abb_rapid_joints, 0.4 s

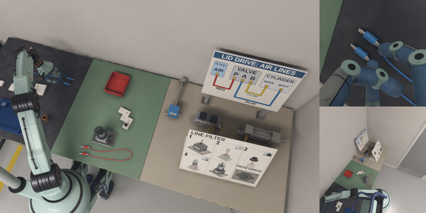R joints -33 43 53 -27 91 -50, 523 234 63, -2 -45 -89, 5 89 -45, 26, tips 0 28 102, 15 9 146, -15 8 146. Torso joints 154. Base. Camera -14 -581 1408, 37 11 -92, 28 -96 0
MoveAbsJ [-33.2,43.3,53.0,-27.3,91.1,-49.8], vmax, fine, tool0;
g_MoveTo 26.0;
Set_thumb [0.0,28.1,102.2];
Set_index [15.2,8.9,146.1];
Set_middle [-15.0,8.4,146.1];
Set_torso [154.0];
Set_base [0.0,0.0,0.0];

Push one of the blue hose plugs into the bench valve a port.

MoveAbsJ [-31.2,43.8,59.5,-27.7,84.0,-48.4], vmax, fine, tool0;
g_MoveTo 26.4;
Set_thumb [0.0,28.2,102.2];
Set_index [15.7,8.7,145.8];
Set_middle [-15.0,8.3,146.1];
Set_base [0.0,-0.1,0.0];
